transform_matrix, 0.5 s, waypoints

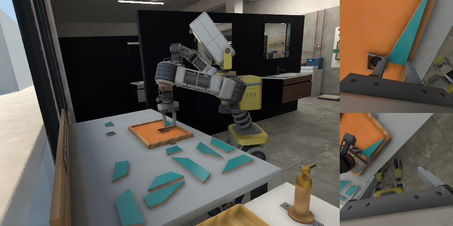R 300 -160 244, 0 0 -100, 0 -100 0, 110. L 359 15 40, -1 0 -100, -85 -52 1, 49. Base. Camera 245 1093 386, 10 -96 -25, -99 -8 -8
right matrix: 1.000 0.000 0.000 0.300 0.000 -1.000 0.000 -0.160 0.000 0.000 -1.000 0.244; gripper: 0.110
left matrix: 0.522 -0.853 -0.005 0.359 -0.853 -0.522 -0.002 0.015 -0.001 0.005 -1.000 0.040; gripper: 0.049
base: 0.000 0.000 0.000

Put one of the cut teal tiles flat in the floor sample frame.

right matrix: 1.000 0.000 0.000 0.301 0.000 -1.000 0.001 -0.160 0.000 -0.001 -1.000 0.244
left matrix: 0.515 -0.857 0.000 0.359 -0.857 -0.515 0.004 0.015 -0.003 -0.002 -1.000 0.036; gripper: 0.040
